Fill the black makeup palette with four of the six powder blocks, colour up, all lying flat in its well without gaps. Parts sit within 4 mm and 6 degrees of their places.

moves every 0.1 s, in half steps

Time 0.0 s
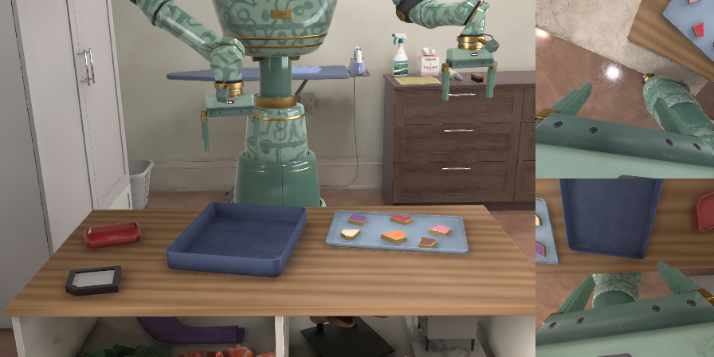C518 R476598615500600498401500489110e420505643 L631580657500600499401500489110e604522724

R498504496 L497500498
L497502498 B500500504
B500499513
B500498527
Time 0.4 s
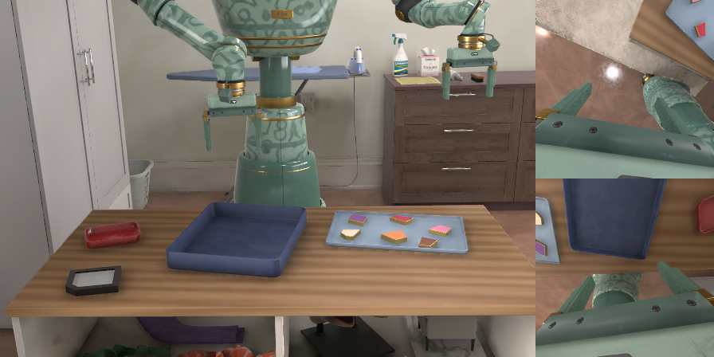C518 R478598614500600498401499487110e421505642 L632580661500600499401500486110e603522725

B499498540
B499497552
B499497562
B499496569
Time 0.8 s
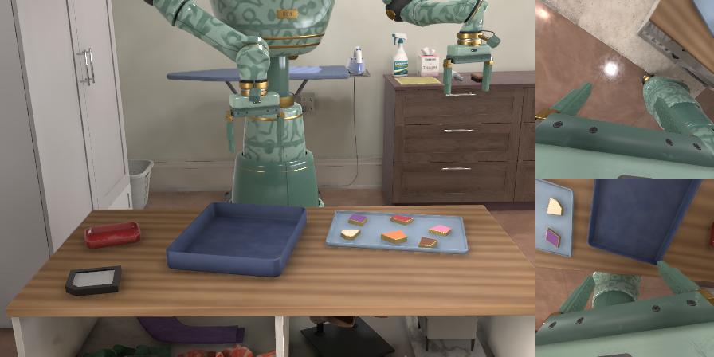C518 R494598612500600498404499471110e431505631 L638580683500600499404500471110e600522740

B499496574
B499495576
B499496576
B499496573
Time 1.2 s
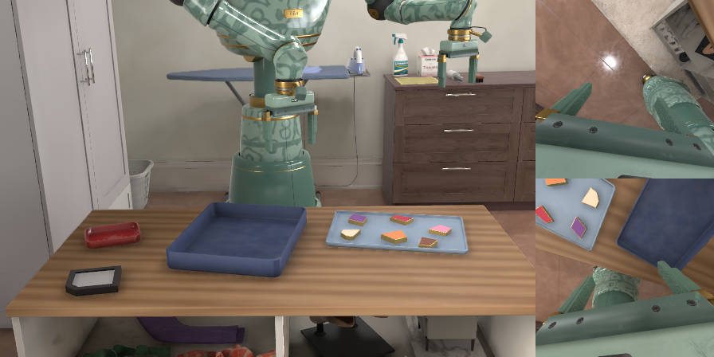C518 R515598613500600498413499450110e450505618 L640580714501600499413500450110e590522761

B499496568
B499496559
B499497549
B500498538
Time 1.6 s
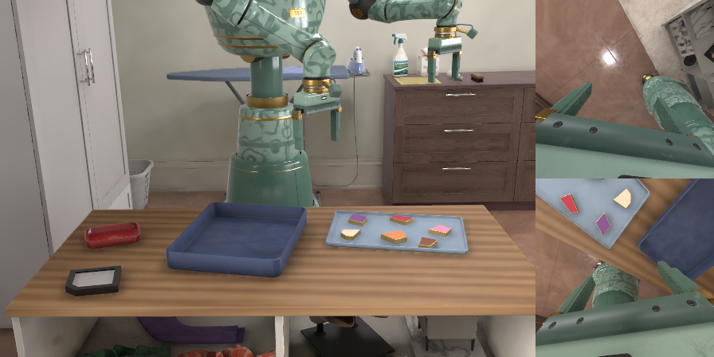C518 R530598616501600498423499436110e466505610 L636580737501600499423500436110e578522777

B500499525
B500500511
hold
hold
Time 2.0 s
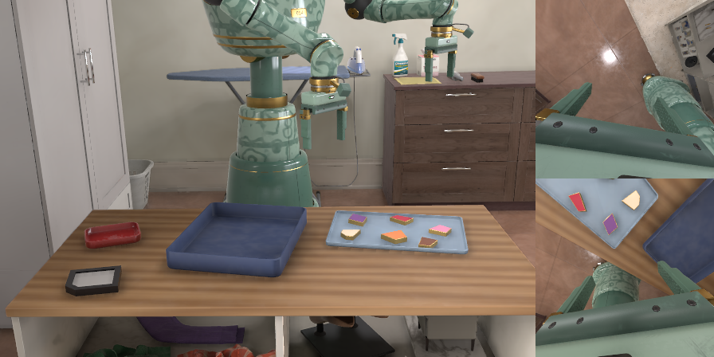C518 R533598617501600498425499434110e471505609 L636580742501600499425500434110e575522780

R510486487500510500460 L499500497
R519466479500522500460
R529446468502530501460 L500500496
R536434461502534501487
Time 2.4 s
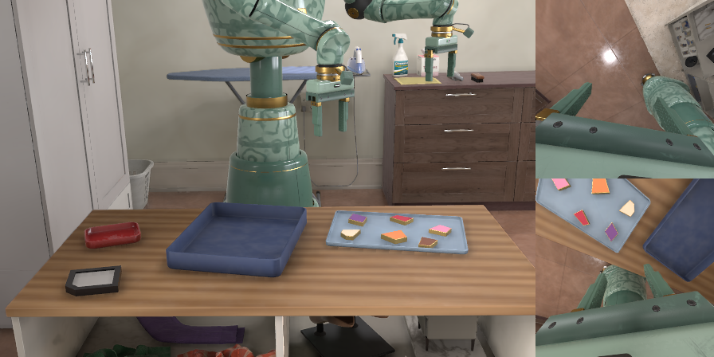C518 R537589613500600498415500448058e472502606 L636580741501600499425500434110e575522780

R540428458502536501500
R540426458502538501500
R539426460502538501500
R540426458500536500500
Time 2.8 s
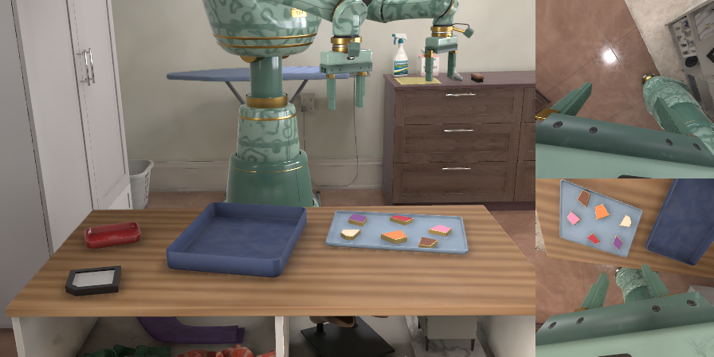C518 R546572605500600499404500473059e475494603 L636580741501600499425500434110e575522780

R542428459500536500500 L498500496500500500500
R542426459502536501500
R541428461502536501500
R540426458500536500500
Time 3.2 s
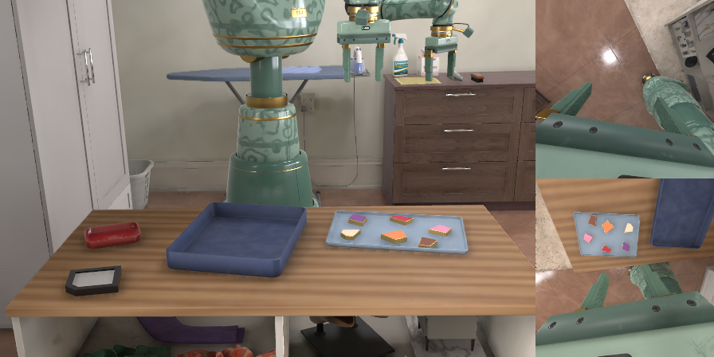C518 R554555597500600499400500500059e481486600 L636580741501600499425500434110e575522780

R542426459500536500500
R542426459502536501500
R543426457502536501500
R541428456500536500500
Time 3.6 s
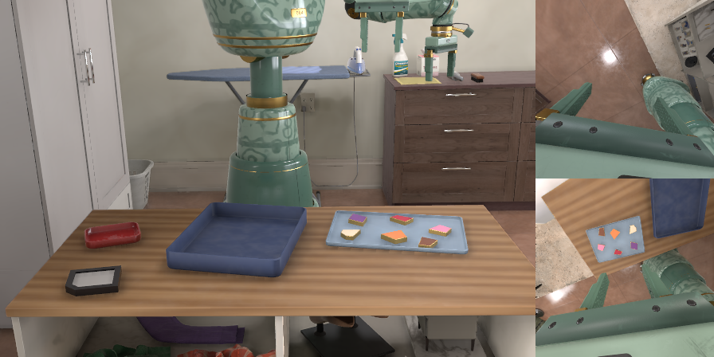C518 R562538589500600500404500527059e490476601 L636580741501600499425500434110e575522780

R539432460500536500500
R537436463501536498500
R532450468501530498500
R524464474500522500500
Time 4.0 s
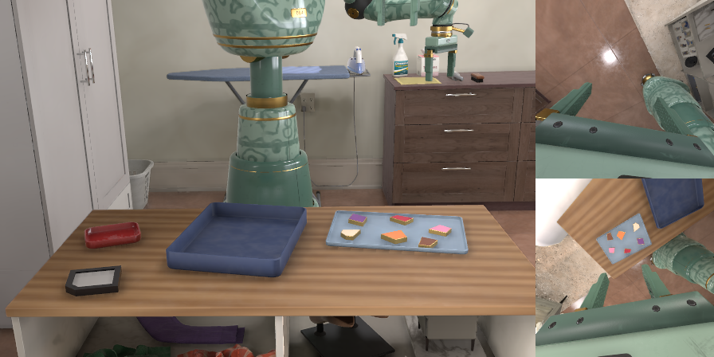C518 R569525583500600501413500549059e498468604 L636580741501600499425500434110e575522780

R516484484
hold
hold
hold
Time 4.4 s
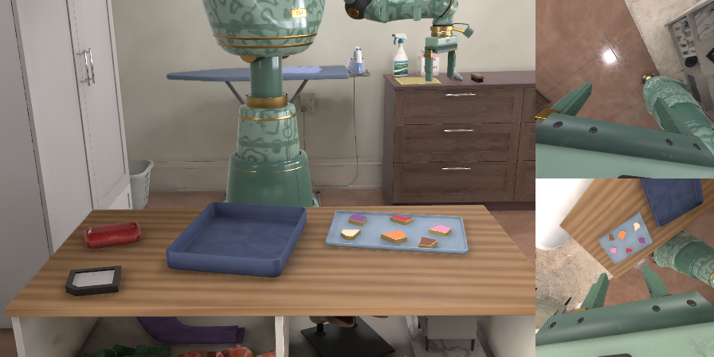C518 R570523582500600500414500552059e501466605 L636580741501600499425500434110e575522780

hold
hold
R505506491
R506508490500502500500
R506508490
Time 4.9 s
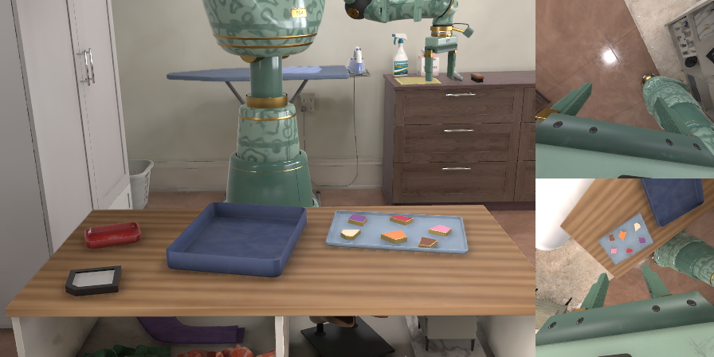C518 R570524582500600500415500552059e502466606 L636580741501600499425500434110e575522780

R507506492500500500500
hold
hold
L499502497
R504508493 L499506497
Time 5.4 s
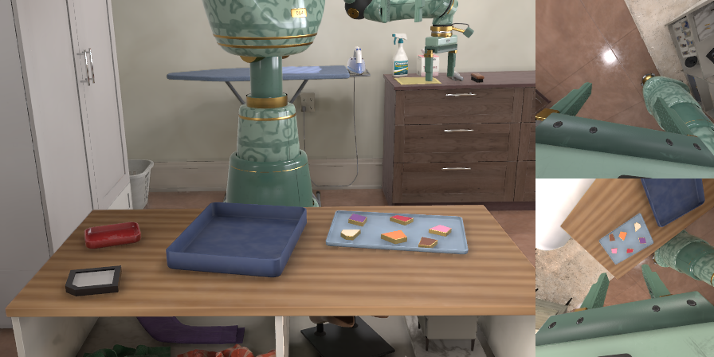C518 R570524582500600500415500552059e502467606 L636580742501600499425500434110e575522780

R504516493e504502500 L499512497e504498521
R504522493e503514499 L498518495e509502526
R504528493e504524498 L498524495e509510526
R504534493e504528498 L498530495e506516522
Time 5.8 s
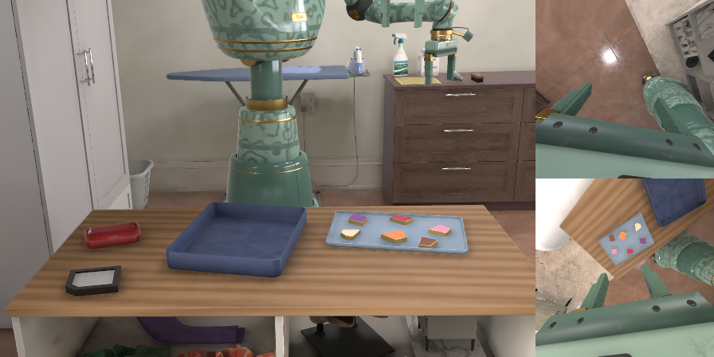C518 R570527581500600500415500552059e502470605 L636583742501600499425500434110e577524782

R503542495e502534497 L500536496e506522522
R503546495e503540495 L499542497e507524520
R504552493e503544495 L498548496e505526519
R504556493e505546496 L498554496e505528516
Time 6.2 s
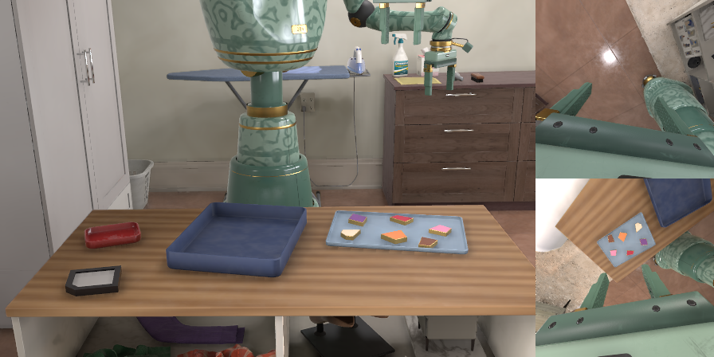C518 R570537582500600500415500552059e501480604 L635592742501600499425500434110e578530784

R504550493e505542496 L499550497e505528516
R503548495e504538493 L499544497e505528516
R503546495e504538493 L500540496e505528516
R503546495e504538493 L498542495e504528514
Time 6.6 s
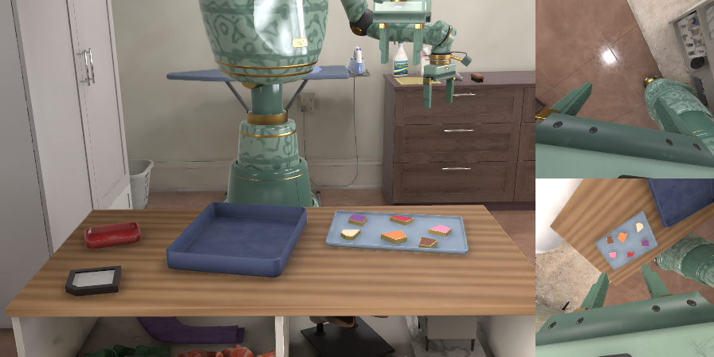C518 R570546582500600500415500552059e500490602 L636602742501600499425500434110e580537786

R501542494e504536493 L498540495e504528514
R503540495e505534491 L500536496e503526515
R503544495e507536492 L499540497e503528515
R503544495502500501500e507536492 L498542496e502530513
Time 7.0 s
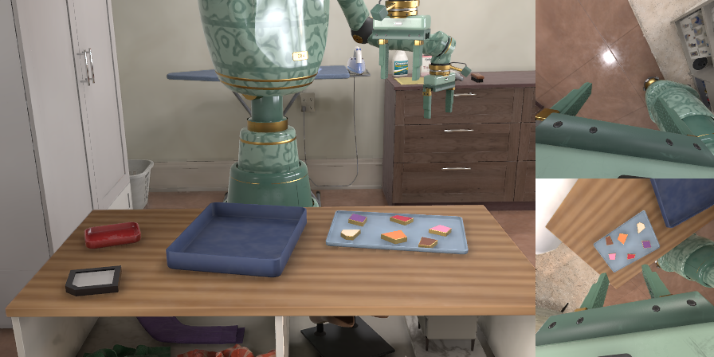C518 R570555582500600500415500552059e499500599 L636611742501600499425500434110e581544787

R503546495e505538491 L498544496502500501500e502530513
R503546495e504538489 L499542497e504530514
R501550494e504540489 L500544496e504530514
R502550497e504540489 L500546496e502530513
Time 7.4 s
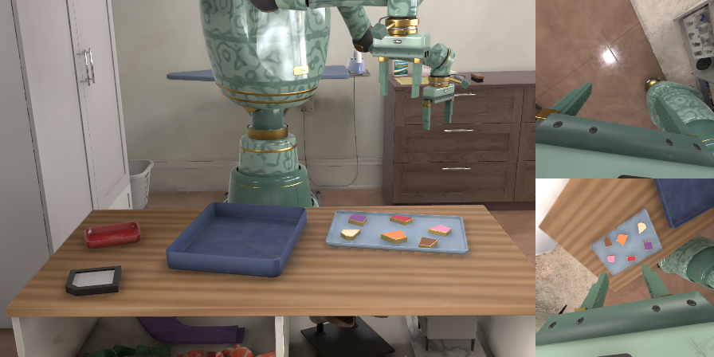C518 R570564581500600500415500552059e499510597 L635620742501600500425500434110e583551788

R502548497e506538490 L498546496e500530512
R503546495e506536490 L498542496e500528512
R503544495e506534490 L499540497e502528513
R502548497e507538488 L499544497e501530510
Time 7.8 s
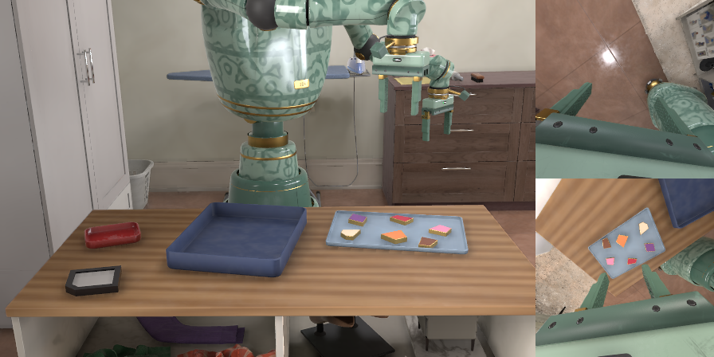C518 R570573581500600500415500552059e498519593 L635629742501600500425500434110e584558789

R500548496e507538488 L500544496e501530510
R500546496e507536488 L500542496e502528508
R502544497e509532489 L499542497e501526510
R502544497e510530487 L498542496e501526510
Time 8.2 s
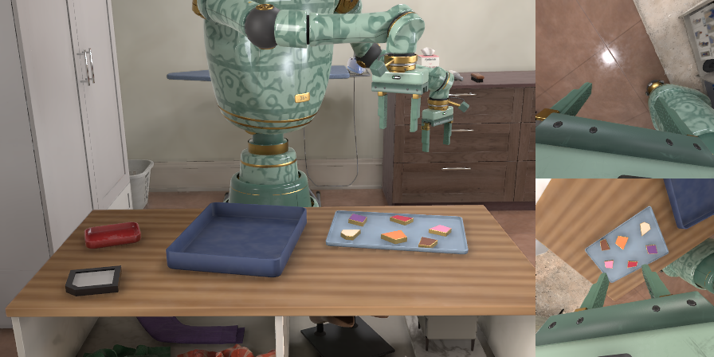C518 R570582581500600500415500552059e497529590 L635638742501600500425500434110e586564789

R502544497e510532487 L498542496e502528508
R502544497e510532487 L500540496e502528508
R502546497e510532487 L500542496e502528508
R500548496e510534487 L499544497e503528506
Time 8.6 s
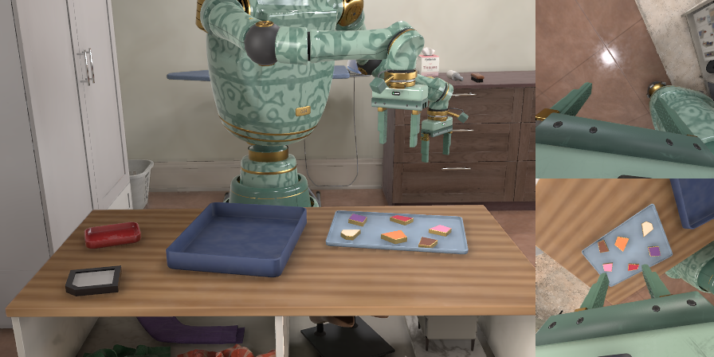C518 R570591581500600500415500552059e497537587 L635647742501600500425500434110e587571790

R500546496e511532485 L498542496e502528505
R502546497e512530486 L500542496e502526505
R502544497e512528486 L500540496e502526505
R502542497e512530486 L499540497e502526505
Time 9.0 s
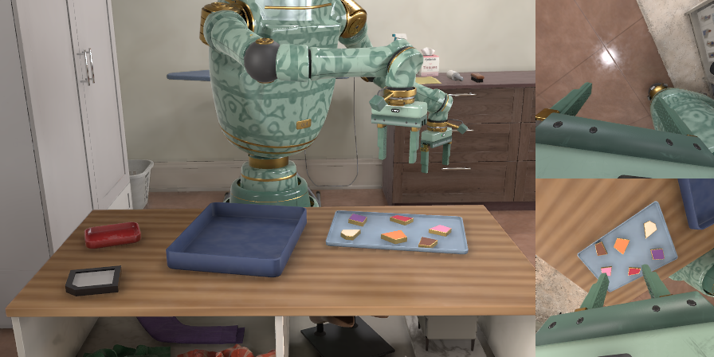C518 R570600581500600500415500552059e496546583 L636656742500600500425500434110e589577790

R500542496e513530485 L498540496e502524505
R500546496e513530485 L498542495e502526504
R501548498e513528485 L499544497e502526504
R501544498e513528485 L499542497e502524504
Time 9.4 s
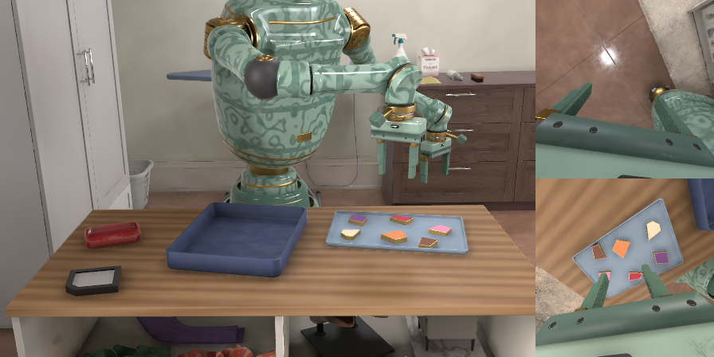C518 R570609581500600500415500552059e496554579 L635664742500600500425500434110e591582791

R501542498e513526485 L499542497e502524504
R500544496e513526485 L498540495e502524504
R500542496e516524484 L500540496e503524502
R501540498e516522484 L500538496e505522503
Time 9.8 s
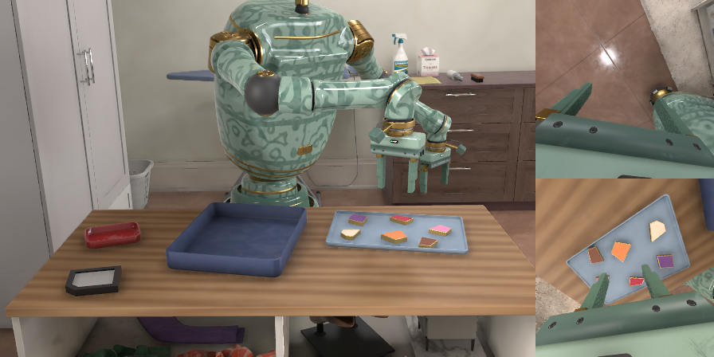C518 R570617581500600500415500552059e496562575 L635673742500600500425500434110e593588791

R501536498e516520484 L499536497e504518505
R499532497500500500500e516516484 L499530497e504516505
R499524497e517508487 L500522496e502510504
R501518498e517496494 L498516495e502502504
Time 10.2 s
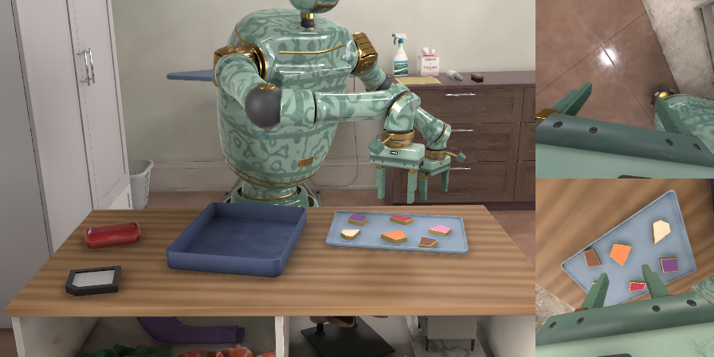C518 R570623581500600500415500552059e496568571 L636679742500600499425500434110e595591791

Re517488498 L499510497498500499500e501496503
L499506497
hold
hold
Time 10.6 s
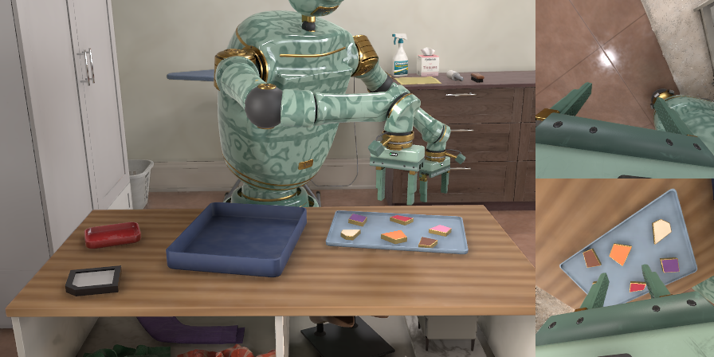C518 R570624581500600500415500552059e496568571 L636680741501600498425500434110e596590791

hold
R517508482
R535510467
R552516453
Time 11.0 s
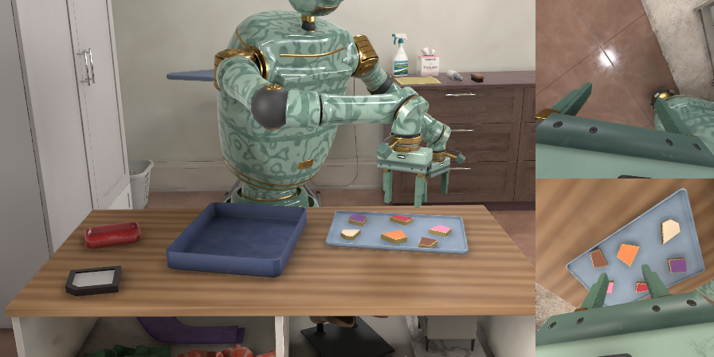C518 R575624577500600500415500552059e500568572 L636680741501600499425500434110e596590791

R561520445
R556526449
R546530459498498499500
R528528475
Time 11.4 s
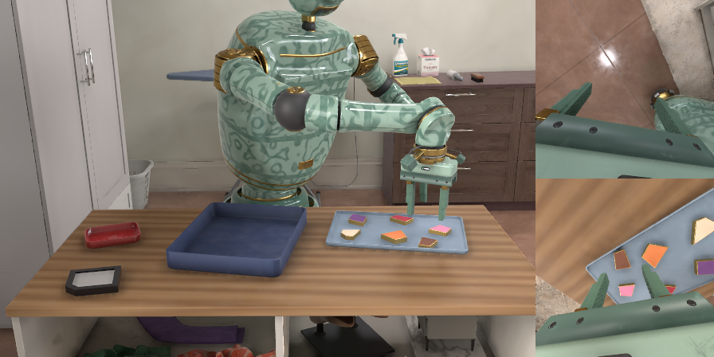C518 R585629568499600500414499552059e512571577 L636680741501600499425500434110e596590791

R514524487
R506516494
hold
hold
hold
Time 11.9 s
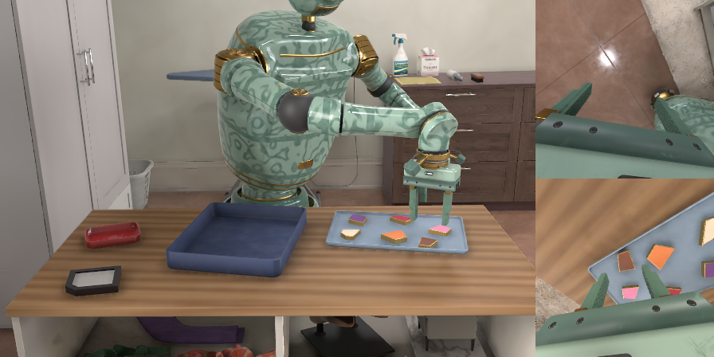C518 R586631567500600499414500552059e514572578 L636680742501600499425500434110e596590791

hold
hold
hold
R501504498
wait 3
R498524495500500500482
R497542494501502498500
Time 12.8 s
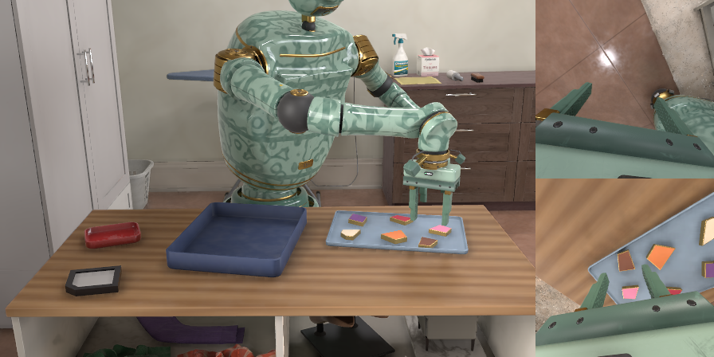C518 R586632567500600499414500552047e514573578 L636680742501600498425500434110e596590791

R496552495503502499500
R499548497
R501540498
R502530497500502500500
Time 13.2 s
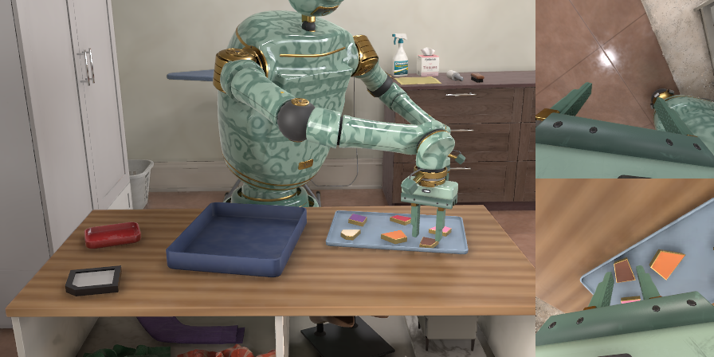C518 R585641567500600500415500552041e514578580 L636680742501600499425500434110e596590791

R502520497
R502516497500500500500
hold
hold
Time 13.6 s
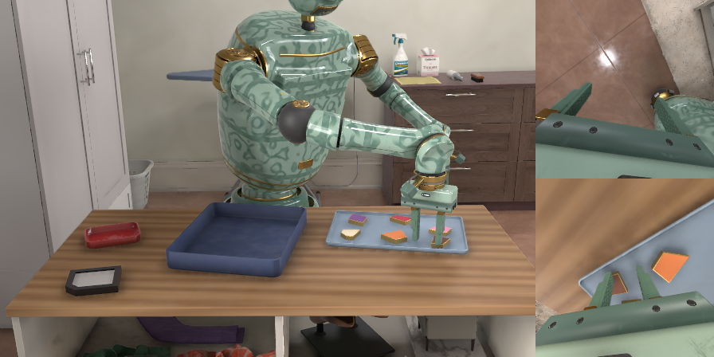C518 R585643567501600500415501553040e514579580 L635680742501600498425500434110e596590791

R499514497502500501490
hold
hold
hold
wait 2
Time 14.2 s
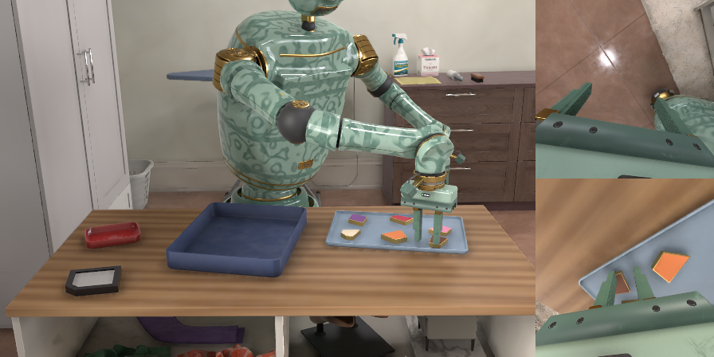C518 R585643567501600500415501553030e514579580 L635680742501600498425500434110e596590791

R502494497
R505476498500500500500
R518472501
R527484501502498501528
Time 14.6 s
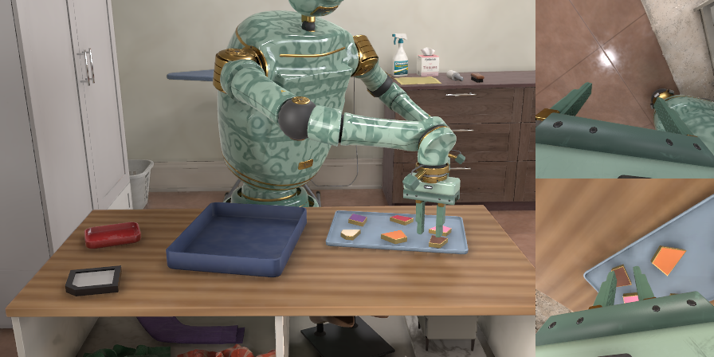C518 R588638567501600499415501553033e514576580 L635680742501600499425500434110e596590791

R527500501
R521508500
hold
hold
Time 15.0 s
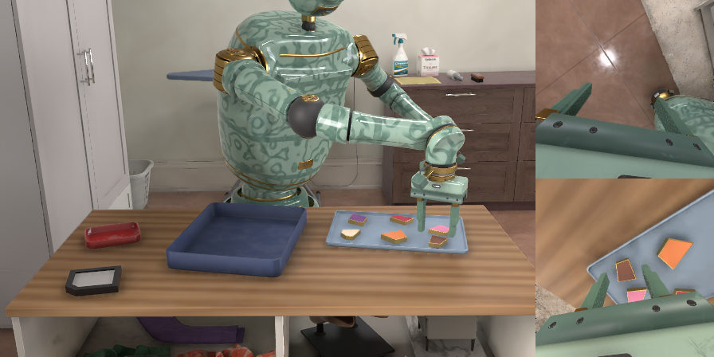C518 R591638568501600500415500552058e520576583 L636680741501600499425500434110e596590791

hold
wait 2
R504514498500500500488
R504524498
R504528498
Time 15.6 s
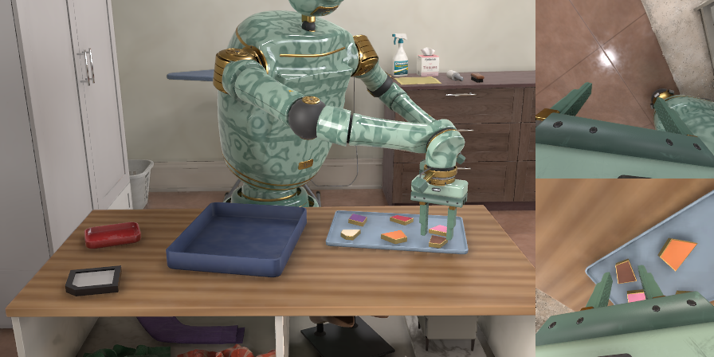C518 R591641568500600500415500552046e520577584 L636680742501600499425500434110e596590791

R503524495
R503520495
R502516497
hold
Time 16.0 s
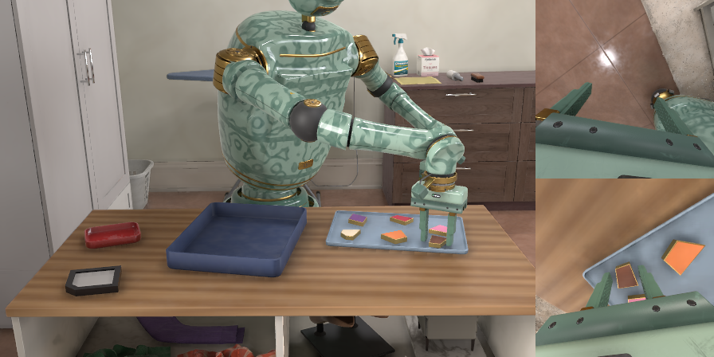C518 R591644568500600500415500552046e521579585 L636680742501600499425500434110e596590791

hold
R502504497500500500483
hold
hold
hold
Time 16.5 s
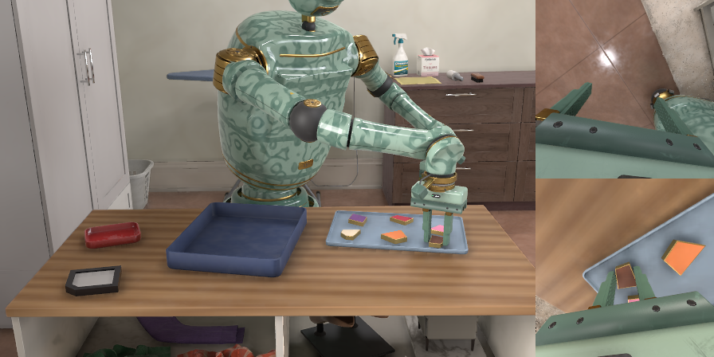C518 R591644568500600500415501552032e521579585 L636680742501600499425500434110e596590791

R502506497502500501497
hold
hold
R502490497500498500500
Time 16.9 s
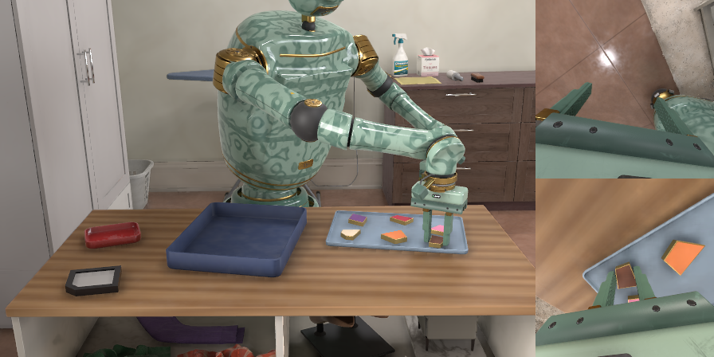C518 R591643568500600500415500552031e521579585 L636680742501600499425500434110e596590791

R501470498500496500500
R498444496500486500500
R490426494500476500500
R467420488500470500500
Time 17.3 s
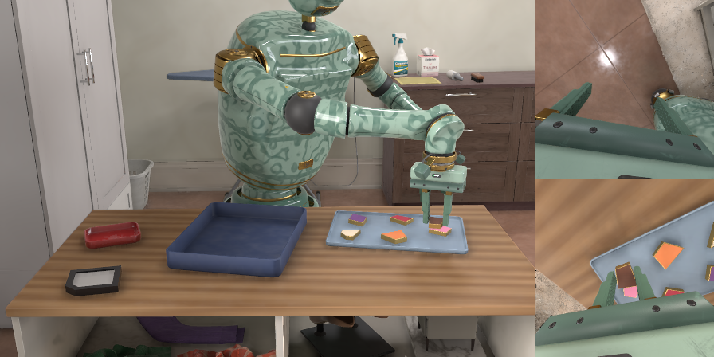C518 R589630568500600500409500541031e518574581 L636680742501600499425500434110e596590791

R444426482502468501500
R419448477502468501500
R402476474502470501500
R393494474502470501500
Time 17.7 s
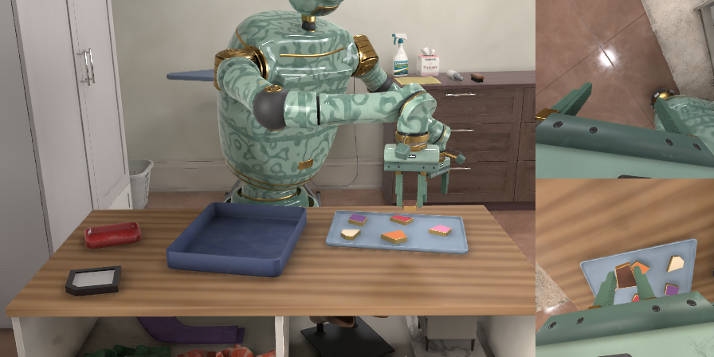C518 R571620564500600499402501519031e501569572 L636680741501600498425500434110e596590791

R391502473502470501500
R391506473502468501500
R391508473502468501500
R393506474502470501500
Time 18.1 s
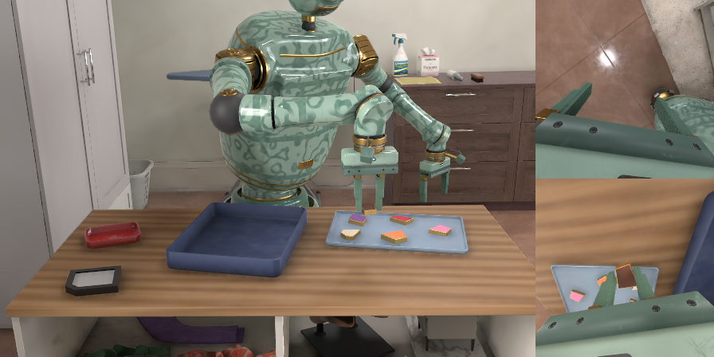C518 R548619559501600499400501496031e478570568 L636680741501600498425500434110e596590791

R392506475502470501500
R391506473502470501500
R391508473502470501500
R391508473502468501500
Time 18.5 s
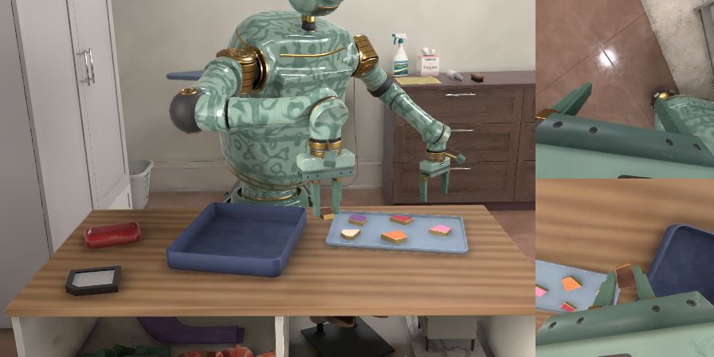C518 R525620554501600500403501474031e456569571 L635680742501600498425500434110e596590791

R393506474501468503500
R393504474501470503500
R393506474502470501500
R394506472502470501500
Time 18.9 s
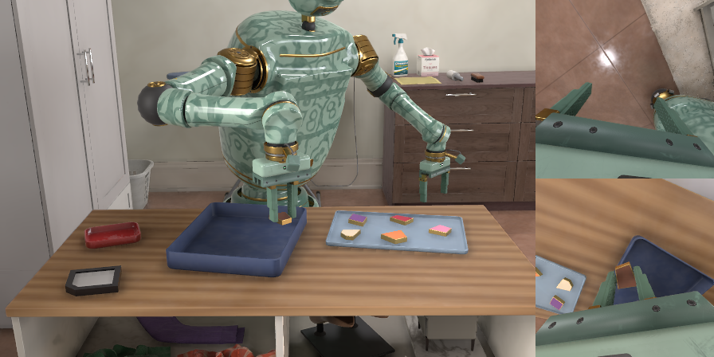C518 R502620549500600500412500453031e438566578 L635680742501600498425500434110e596590791

R394506472502470501500
R393504474500470500500
R395504475500470500500
R393504474502468501500
